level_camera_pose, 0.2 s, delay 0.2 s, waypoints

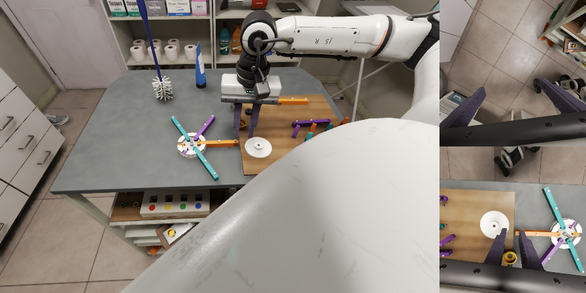R 68 401 386, -1 100 0, -100 -1 7, 28. L -572 253 -166, 0 100 0, 74 0 67, 128. Base. Head -42 50. Camera 475, 0 77 64, 100 0 0
R517600346499600500400499507028 L357563209500600500574500567128 B500500500 E500500

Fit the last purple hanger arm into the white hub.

R540599355500600500415500553028 E501500
